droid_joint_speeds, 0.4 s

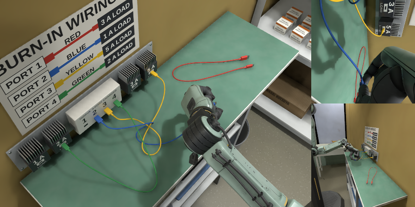R joints 54 -9 120 -48 -77 -16, 151 -419 88, -75 -31 -59, 45 -89 -10, 0, tips 22 46 128, 25 67 130, 8 53 78, -14 51 69. Torso joints 710. Base. Camera 443 101 928, -12 -55 -82, -98 21 0

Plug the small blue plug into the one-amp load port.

[-0.59, -0.09, 0.25, -0.12, -0.46, -0.43, 1.00, 0.003, 0.018, -0.013, 0.005, -0.015, -0.013, 0.000, 0.003, -0.003, 0.000, 0.002, -0.003, 0.000, 0.000, 0.000, 0.000]
